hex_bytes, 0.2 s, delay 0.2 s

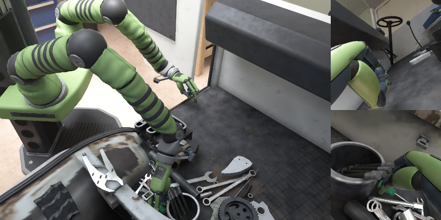R -1 854 435, 6 97 -23, -52 -16 -84, 13, tips 22 42 145, 23 72 145, 5 69 142. L 141 803 919, 54 64 -54, -42 77 49, 0, tips 22 -47 91, 15 -41 144, 6 -33 81. Camera 868, 0 69 73, 100 -1 0

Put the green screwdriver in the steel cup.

8067FF8018008007FFFF179C7FF7F48008008008008008007FC8017FF8007FF7FFFFF800800800800800800800800800
